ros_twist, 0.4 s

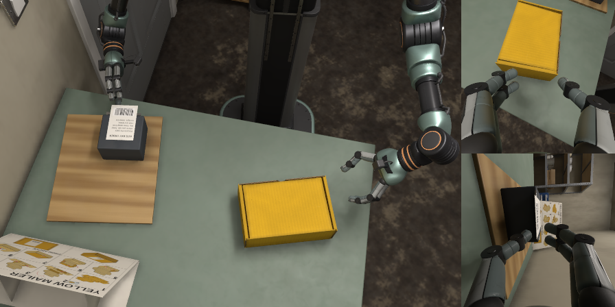R 229 -478 89, 97 21 -8, 8 2 100, 20, tips 0 -19 145, 12 18 147, -12 18 147. L 474 179 139, 12 -67 -73, -96 -28 10, 64, tips 0 41 146, 12 -41 147, -12 -39 147. Base. Camera 971 -113 1278, -44 -2 -90, -6 100 1

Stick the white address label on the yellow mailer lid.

right_twist: {linear: {x: 0.053, y: 0.007, z: -0.005}, angular: {x: 0.00, y: 0.00, z: 0.00}}
right_gripper: {position: 0.018}
right_thumb: {thumb_x: 0.000, thumb_y: -0.006, thumb_z: 0.002}
right_index: {index_x: 0.000, index_y: 0.004, index_z: 0.002}
right_middle: {middle_x: 0.000, middle_y: 0.004, middle_z: 0.002}
left_twist: {linear: {x: 0.000, y: 0.000, z: 0.000}, angular: {x: 0.00, y: 0.00, z: 0.00}}
left_gripper: {position: 0.064}
left_thumb: {thumb_x: 0.000, thumb_y: 0.000, thumb_z: 0.000}
left_index: {index_x: 0.000, index_y: 0.000, index_z: 0.000}
left_middle: {middle_x: 0.000, middle_y: 0.000, middle_z: 0.000}
cmd_vel: {linear: {x: 0.000, y: 0.000}, angular: {z: 0.000}}
